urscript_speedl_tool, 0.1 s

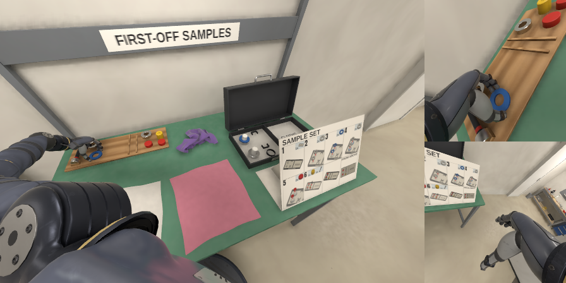R 578 235 -41, 0 100 0, 52 0 85, 96, tips 15 -12 123, 21 106 124, 4 106 125, -13 107 122, -28 104 102. L -612 585 485, 0 100 2, -17 2 -99, 52, tips 15 -6 124, 24 -73 126, 6 -73 126, -10 -40 61, -21 -40 55. Base. Head 32 46. Camera 1460, 0 72 70, 100 0 0

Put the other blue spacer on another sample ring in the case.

speedl(in_tool([0.000, 0.000, 0.000, 0.00, 0.00, 0.00]), a=5) # right
rq_move(0) # right
set_thumb([0.000, 0.000, 0.000]) # right
set_index([0.000, 0.000, 0.000]) # right
set_middle([0.000, 0.000, 0.000]) # right
set_ring([0.000, 0.000, 0.000]) # right
set_little([0.000, 0.000, 0.000]) # right
speedl(in_tool([0.001, 0.004, -0.011, 0.00, 0.00, 0.00]), a=5) # left
rq_move(151) # left
set_thumb([0.000, 0.000, 0.000]) # left
set_index([0.000, 0.000, 0.000]) # left
set_middle([0.000, 0.000, 0.000]) # left
set_ring([0.000, 0.000, 0.000]) # left
set_little([0.000, 0.000, 0.000]) # left
set_base([0.000, 0.000, 0.00])
set_head([0.00, 0.00])
